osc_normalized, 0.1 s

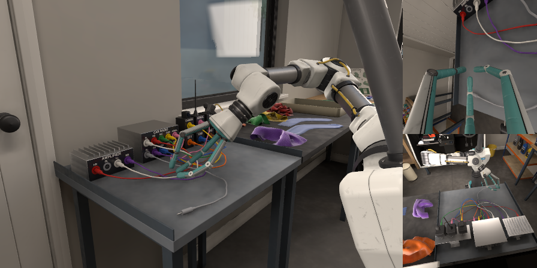R 575 64 82, 48 57 -67, -43 -52 -74, 22, tips 0 -17 199, 15 9 199, -15 9 200. Base. Camera 88 522 357, 64 -72 -26, -75 -66 0

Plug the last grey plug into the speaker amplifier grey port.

[-0.067, -0.005, -0.023, -0.036, 0.021, 0.097, 0.75, 0.000, 0.000, 0.000, 0.000, 0.000, 0.000, 0.000, 0.000, 0.000, 0.000, 0.000, 0.000]
